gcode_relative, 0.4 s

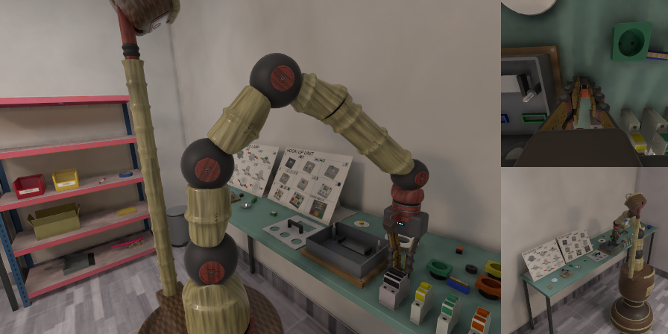R 488 -237 21, 0 0 -100, -1 -100 0, 15. Base. Camera -176 -474 484, 57 79 -23, 80 -60 -7

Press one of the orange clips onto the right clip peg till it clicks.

G91 G1 X0.5 Y15.0 Z68.2 A-5.3 B-9.6 C6.1 S6.8
